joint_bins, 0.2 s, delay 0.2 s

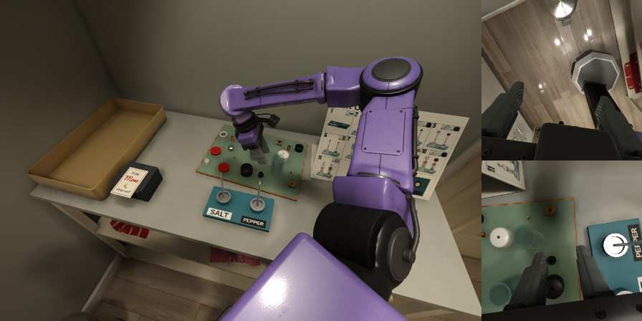R joints 137 65 29 107 -38 -119 36, 391 -422 170, -38 -24 -89, -55 84 1, 38. L joints 170 -17 -49 100 51 -104 -17, 363 434 458, 0 0 -100, 0 -100 0, 94. Torso joints 830. Base. Head -43 50. Camera 106 -53 682, 47 -45 -76, -69 -73 0

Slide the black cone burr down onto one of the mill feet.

110 122 131 118 117 144 118 102 128 128 128 128 128 128 128 255 128 128 128 128 128 128
